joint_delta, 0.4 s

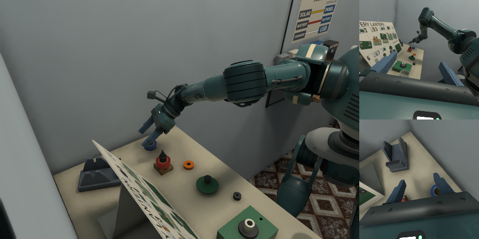R joints 104 11 114 115 141 64 -107, 333 -636 90, 54 -48 -69, -67 -74 -1, 72. L joints 48 32 -31 94 129 -76 126, 441 48 273, -25 -97 -7, -97 24 7, 110. Torso joints 361. Base. Camera 835 -157 607, -70 -46 -55, -55 84 -1

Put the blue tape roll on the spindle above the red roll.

R462582500519501590427500 L502500500500501500502500 T498
